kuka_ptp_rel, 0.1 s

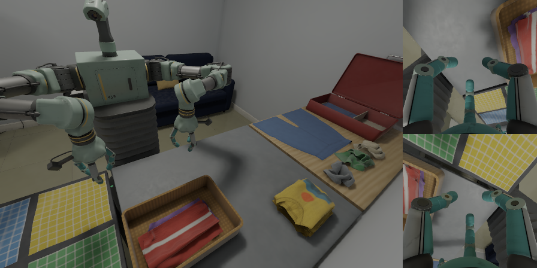R joints 107 37 -103 107 -109 100 42, 477 -164 1010, 0 0 -100, -100 9 0, 50, tips 0 -33 147, 28 16 147, -28 17 146. L joints 100 37 -93 106 -117 110 38, 478 166 1010, 0 0 -100, 100 8 0, 50, tips 0 33 147, 28 -16 147, -29 -17 147. Torso joints 366. Base. Camera 956 -100 1492, -64 46 -61, 53 84 8

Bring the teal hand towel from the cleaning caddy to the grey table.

R: PTP_REL {A1 -0.02, A2 0.02, A3 -0.02, A4 -0.06, A5 0.01, A6 -0.02, A7 -0.08}
R: GRIP(49.9)
L: PTP_REL {A1 -0.01, A2 -0.06, A3 -0.02, A4 -0.08, A5 0.00, A6 0.00, A7 -0.02}
L: GRIP(50.1)
SET_base({forward 0.1, left -16.8, turn_left -0.07})
